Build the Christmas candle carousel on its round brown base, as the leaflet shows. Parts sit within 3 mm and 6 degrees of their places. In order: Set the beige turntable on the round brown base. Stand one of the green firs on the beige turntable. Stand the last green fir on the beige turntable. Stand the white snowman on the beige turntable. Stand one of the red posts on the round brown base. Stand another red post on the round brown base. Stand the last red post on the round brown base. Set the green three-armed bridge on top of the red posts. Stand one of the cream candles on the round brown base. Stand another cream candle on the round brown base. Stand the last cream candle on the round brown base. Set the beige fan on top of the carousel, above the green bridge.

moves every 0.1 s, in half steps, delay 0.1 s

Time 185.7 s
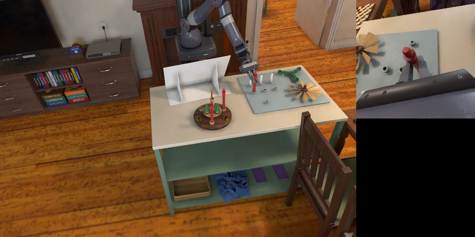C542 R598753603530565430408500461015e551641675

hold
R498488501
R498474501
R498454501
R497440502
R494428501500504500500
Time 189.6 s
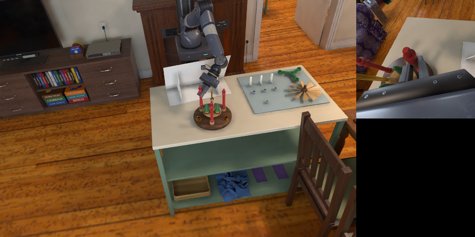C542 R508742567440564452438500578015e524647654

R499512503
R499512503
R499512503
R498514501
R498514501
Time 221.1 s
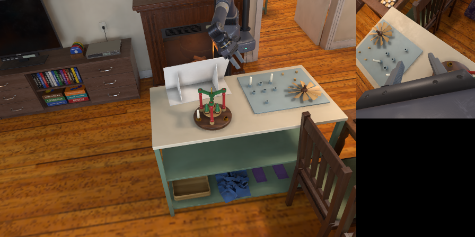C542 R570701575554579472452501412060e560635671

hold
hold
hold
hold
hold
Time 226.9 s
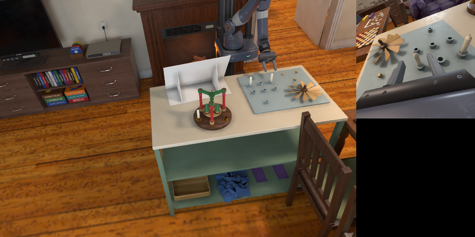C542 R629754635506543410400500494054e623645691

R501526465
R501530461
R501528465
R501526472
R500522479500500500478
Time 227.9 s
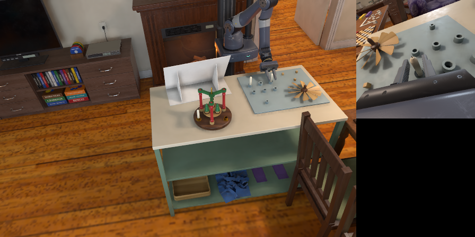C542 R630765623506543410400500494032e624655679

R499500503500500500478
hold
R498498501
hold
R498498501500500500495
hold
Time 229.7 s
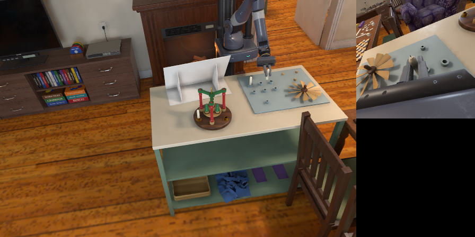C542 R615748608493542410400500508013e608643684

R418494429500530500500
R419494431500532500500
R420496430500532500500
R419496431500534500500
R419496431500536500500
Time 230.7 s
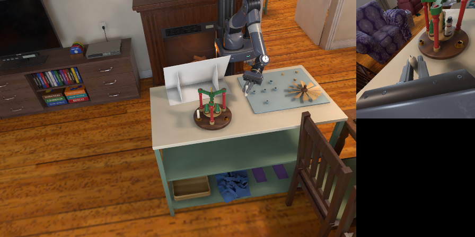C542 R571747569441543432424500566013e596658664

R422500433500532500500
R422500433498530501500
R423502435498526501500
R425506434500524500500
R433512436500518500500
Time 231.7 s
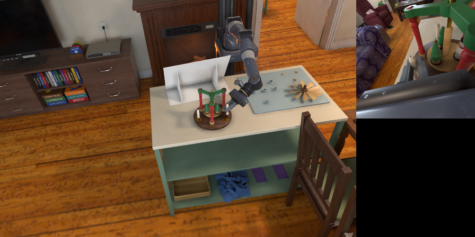C542 R541753541421543457452500588013e585697646

hold
hold
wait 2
R502498504
hold
hold
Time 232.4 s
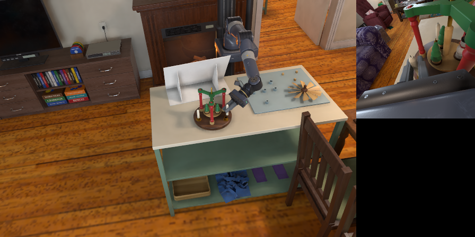C542 R542753541420542457452500588013e585698646

hold
R492504498502500499500
R485512494
R486518496501500497500
R496516500
R499514503
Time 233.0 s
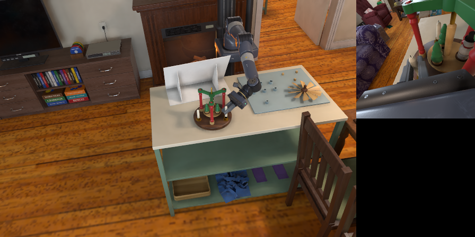C542 R540755540421544457452500588013e584701645

R501514502
R501514502
R501520502
R501522502
R502524504
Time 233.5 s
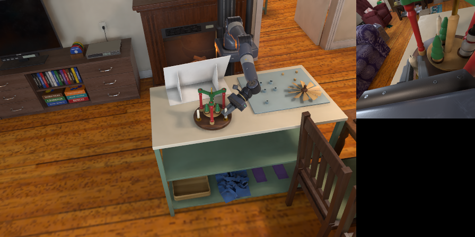C542 R539759540421543457452500588013e584705645

hold
hold
R499506503
R499502503502500499511
hold
hold
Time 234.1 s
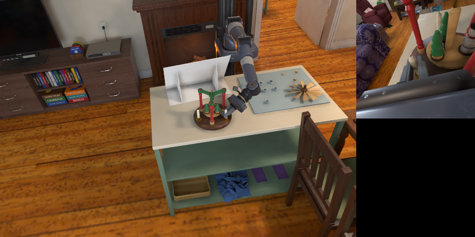C542 R539761540421543457452500588013e584707645

R501496502
R502494504
R506490506
R512482509
R525468516
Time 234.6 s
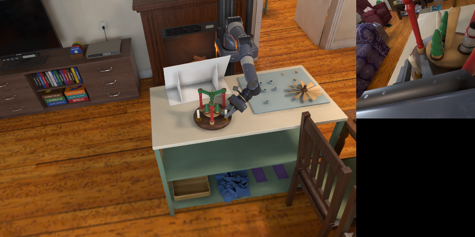C542 R540761541421544457452499588024e585705645

R537458525500498500500
R542452543500494500500
R545456562500490500500
R547460577500486500500
R548470583500482500500
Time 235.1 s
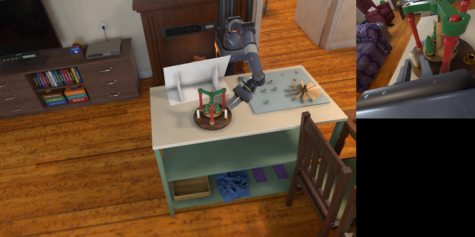C542 R551750552424543452447500585024e590676653

R552474590500478500500
R553480592500474500530
R551484593500472500500
R551490593500472500500
R553492592500470500500
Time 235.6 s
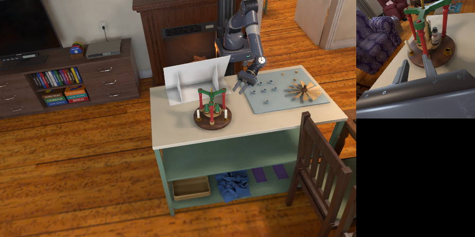C542 R564744574435543437430500572039e593655666

R555496593500468500500
R554500594500470500500
R553502592500470500500
R554506594500472500500
R555512593500472500500
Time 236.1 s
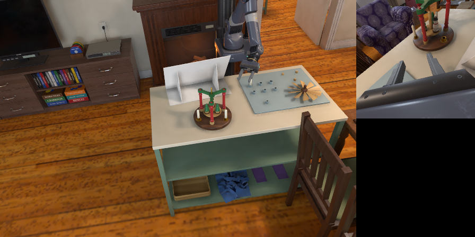C542 R579743599456543421413500549054e596642681

R555518593500474500500
R552522590500478500500
R549530581498482501500
R541536567498486501500
R527538540500490500500
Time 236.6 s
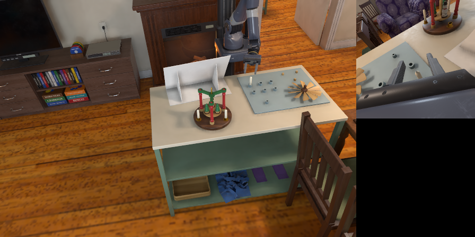C542 R594748624474542413404500528054e604640686

R512532514500494500500
R503518501
hold
hold
hold
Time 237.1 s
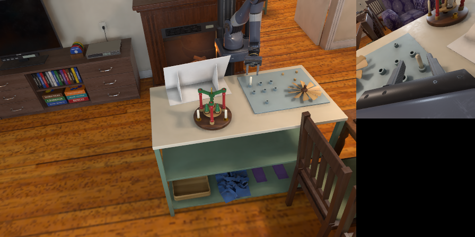C542 R598755629479542412403500523054e610645681

hold
R497500499
hold
R497500499
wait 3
R492518489
R486536478
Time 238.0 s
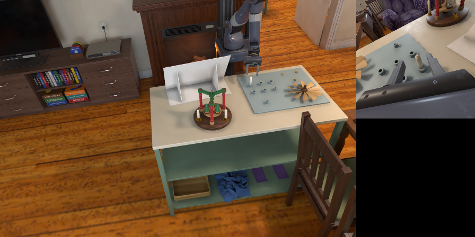C542 R597755629479542412403500523054e610646681

R485540472
R487532473500500500478
R491522480
R496514489
R497506495
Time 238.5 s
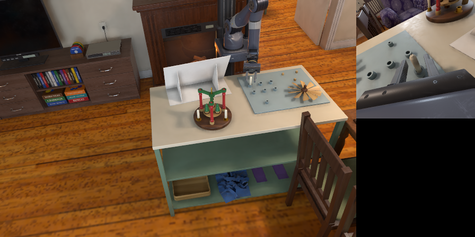C542 R594764622479542412403500524036e608654671

hold
hold
R498498501500500500478
hold
hold
hold
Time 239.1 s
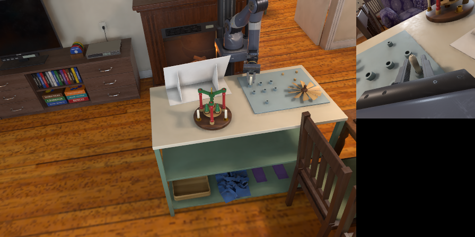C542 R594764621479542412403500524023e608655670

hold
R501500502500500500495
hold
hold
hold
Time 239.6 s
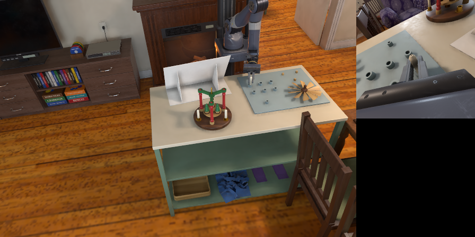C542 R594764621479542412403500524013e608655670

hold
R498490501
R498478501
R498460501
R495446498
R481438490496506500500
R462438477492514502500
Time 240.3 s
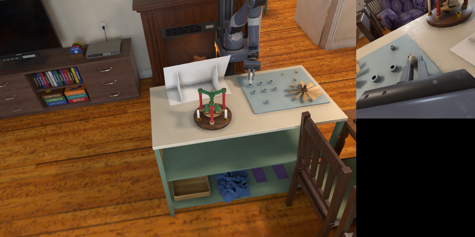C542 R594757621479542412403500524013e605648677

R441456464491524505500
R424474453493530508500
R421488452496532509500
R423492455496534509500
R428492460498534508500
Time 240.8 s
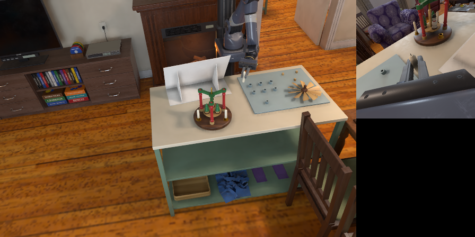C542 R578747611457535417410497544013e598644679

R428494460499536507500
R429496461498536505500
R431498462500536504500
R431498462502534499500
R433498461501534497500
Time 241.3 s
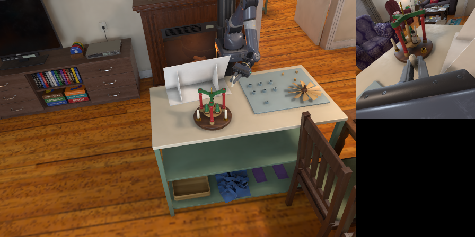C542 R557746598428531438433492574013e592651670

R431500462500534496500
R430502459500534491500
R426502456499532489500
R425506454496530489500
R429514457496526489500
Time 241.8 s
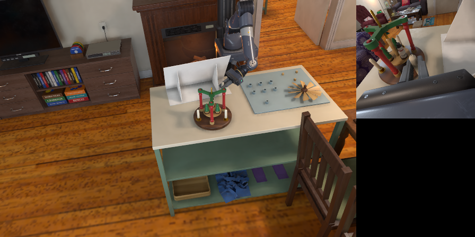C542 R539746587415536461456495590013e586659663

R439520460495520491500
R461522474496512493500
R481522490500506496500
R492512498
hold
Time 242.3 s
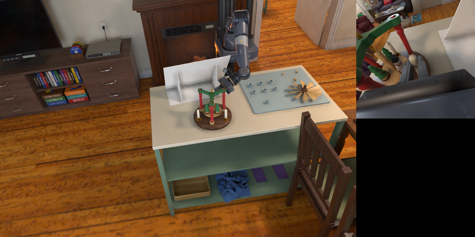C542 R526752578413542475472500596013e579670656

R501498502
hold
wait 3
R502498504
hold
hold
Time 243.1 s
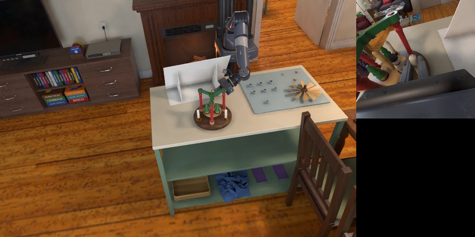C542 R526753578413542475472500596013e579670655

hold
R496504502
R493510504
R495512503
R498512501
R500512500
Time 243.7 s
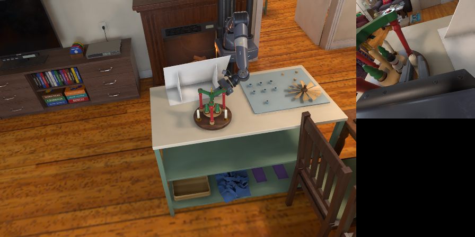C542 R525755579413542475472500596013e579671655

R501512502
R499514503
R501520502
R501522502
R502524504
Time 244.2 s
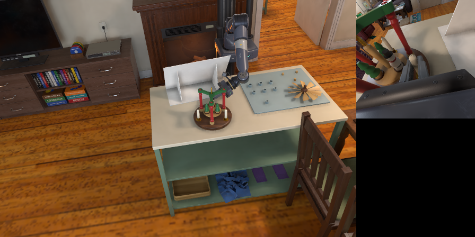C542 R525758578413542475472500596013e579674653

hold
hold
hold
hold
R501502502501500497511
hold
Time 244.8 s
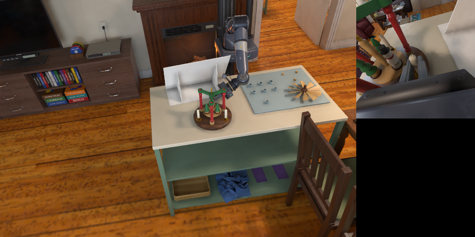C542 R525760578413541475472500596013e579676653

hold
hold
R500496504
R507490505
R515482506
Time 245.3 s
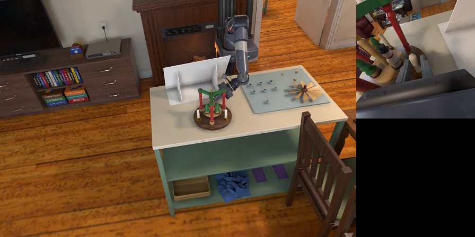C542 R525761579413543475472500596024e579676653

R530470509
R544460514500498500500
R570464516500490500500
R594476517500482500500
R604486516502476499500
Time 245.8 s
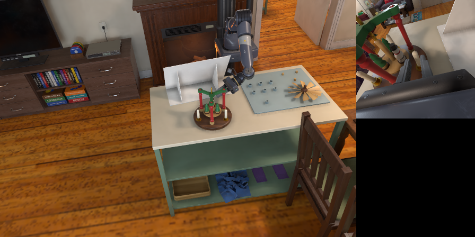C542 R536753581414543472469500595024e585668657

R608488514501470497500
R608492514501466497500
R608494514501464497500
R601494513502464499500
R598494512502462499500
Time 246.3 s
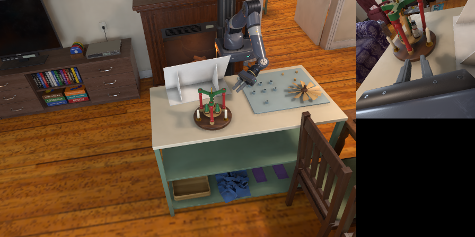C542 R565751585426544449443500582024e598658665

R596496513501462497500
R595496512501462497532
R590496510502462499500
R591496512502462499500
R589496513501462497500
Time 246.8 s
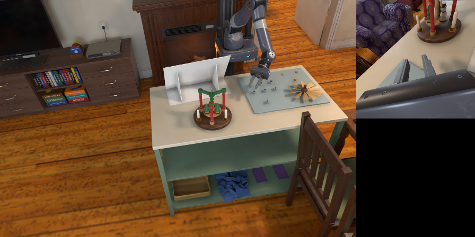C542 R592750588449546427418500557036e606651673

R589496513501462497500
R594496513502460499500
R592496514502462499500
R595498514502462499500
R597498515502462499500
